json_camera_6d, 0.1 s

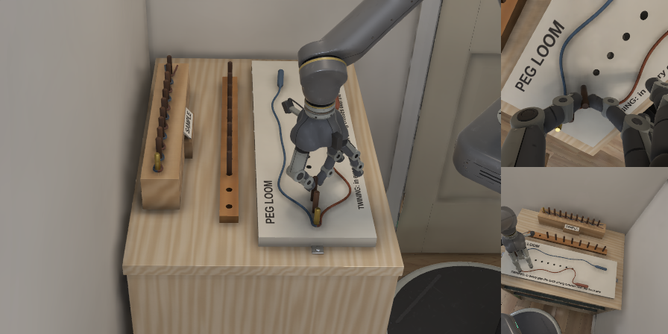R 135 25 1550, 1 76 64, 81 -38 45, 5, tips 0 -15 174, 30 95 176, 0 13 177, -30 96 176. Base. Camera 1862, 2 -78 -62
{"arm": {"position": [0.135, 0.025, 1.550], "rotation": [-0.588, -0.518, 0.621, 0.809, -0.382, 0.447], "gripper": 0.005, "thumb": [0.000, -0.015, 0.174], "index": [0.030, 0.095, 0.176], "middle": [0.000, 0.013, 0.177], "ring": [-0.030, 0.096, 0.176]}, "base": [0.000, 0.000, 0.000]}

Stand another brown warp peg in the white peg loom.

{"arm": {"position": [0.135, 0.034, 1.558], "rotation": [-0.588, -0.517, 0.622, 0.809, -0.384, 0.445], "gripper": 0.000, "thumb": [0.000, 0.007, 0.163], "index": [0.030, 0.095, 0.176], "middle": [0.000, -0.023, 0.157], "ring": [-0.030, 0.094, 0.176]}, "base": [0.000, 0.000, 0.000]}
